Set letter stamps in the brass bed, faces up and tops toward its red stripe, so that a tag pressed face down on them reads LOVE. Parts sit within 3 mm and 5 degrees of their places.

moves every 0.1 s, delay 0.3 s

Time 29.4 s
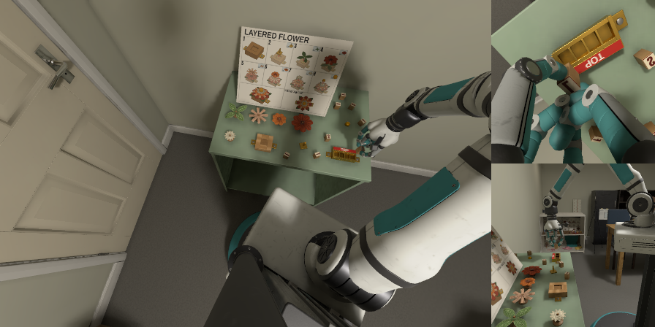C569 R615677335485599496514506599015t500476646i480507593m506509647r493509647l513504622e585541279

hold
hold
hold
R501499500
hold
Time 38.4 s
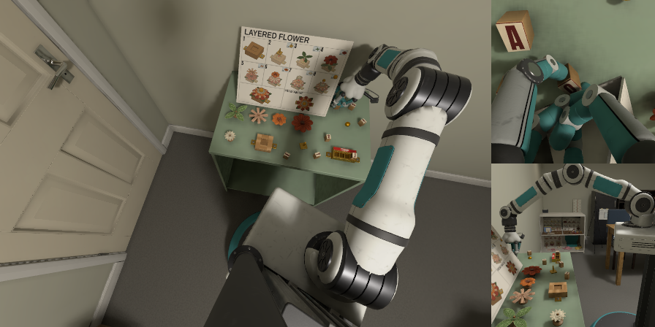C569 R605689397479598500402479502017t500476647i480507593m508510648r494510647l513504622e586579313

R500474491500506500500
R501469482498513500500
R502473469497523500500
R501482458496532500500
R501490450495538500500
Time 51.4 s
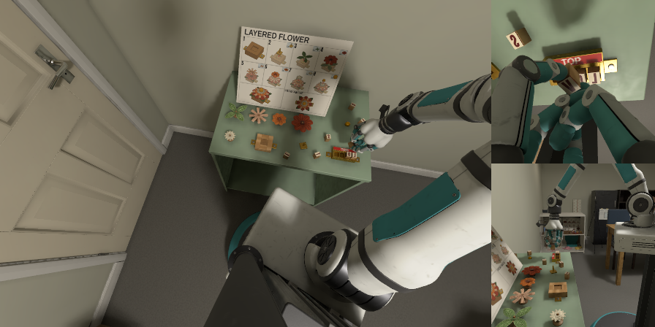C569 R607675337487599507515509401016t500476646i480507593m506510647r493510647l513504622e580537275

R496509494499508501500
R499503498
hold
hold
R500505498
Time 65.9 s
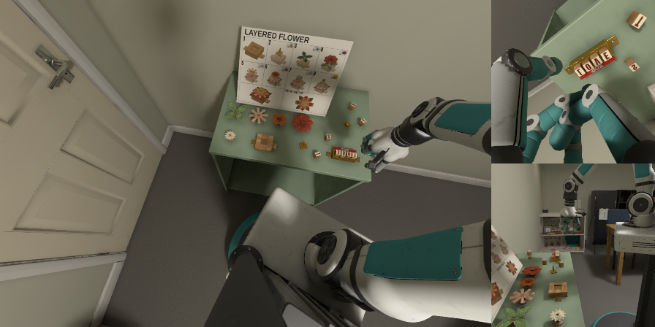C569 R605655318501600508519492598030t500467647i480507593m511515647r490515647l513504622e563526248

hold
hold
hold
hold
hold
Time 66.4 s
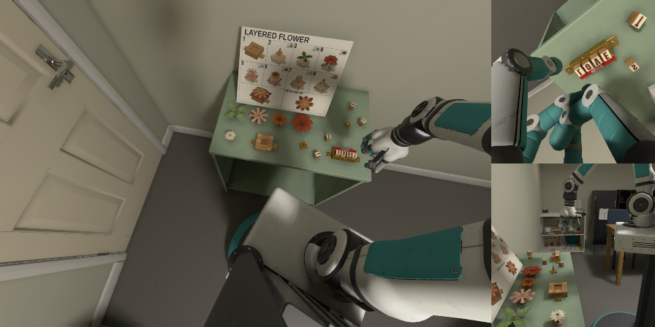C569 R605655318501600508519492598030t500467647i480507593m511515647r490515647l513504622e563526248

hold
hold
hold
hold
hold
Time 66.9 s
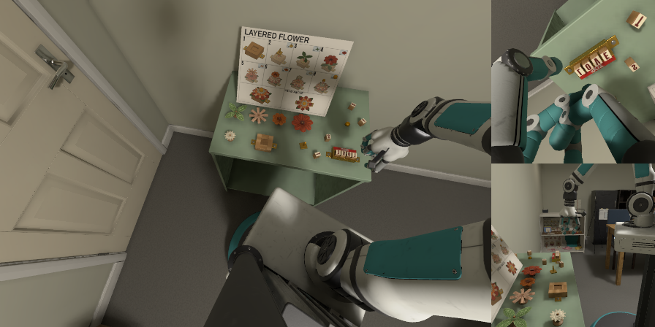C569 R605655318501600508519492598030t500467647i480507593m511515647r490515647l513504622e563526248

done
